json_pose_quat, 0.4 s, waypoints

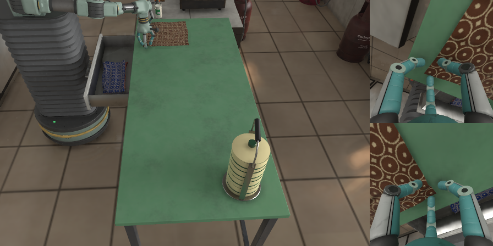R 634 -85 816, 0 -5 -100, -87 -50 2, 38, tips 0 -30 147, 21 12 147, -23 13 147. L 631 207 817, -1 5 -100, 85 -53 -4, 39, tips 0 24 147, 20 -12 147, -29 -20 148. Base. Camera 766 -1700 1847, 5 67 -74, 100 -6 1
{"right": {"position": [0.634, -0.085, 0.816], "rotation": [0.022, 0.865, -0.502, 0.015], "gripper": 0.038, "thumb": [0.000, -0.030, 0.147], "index": [0.021, 0.012, 0.147], "middle": [-0.023, 0.013, 0.147]}, "left": {"position": [0.631, 0.207, 0.817], "rotation": [0.026, -0.875, -0.484, -0.009], "gripper": 0.039, "thumb": [0.000, 0.024, 0.147], "index": [0.020, -0.012, 0.147], "middle": [-0.029, -0.020, 0.148]}, "base": [0.000, 0.000, 0.000]}

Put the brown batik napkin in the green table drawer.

{"right": {"position": [0.635, -0.082, 0.811], "rotation": [0.026, 0.864, -0.502, 0.015], "gripper": 0.017, "thumb": [0.000, -0.019, 0.144], "index": [0.011, 0.007, 0.143], "middle": [-0.014, 0.008, 0.143]}, "left": {"position": [0.634, 0.205, 0.811], "rotation": [0.028, -0.874, -0.485, -0.018], "gripper": 0.016, "thumb": [0.000, 0.015, 0.144], "index": [0.010, -0.005, 0.143], "middle": [-0.018, -0.011, 0.144]}}
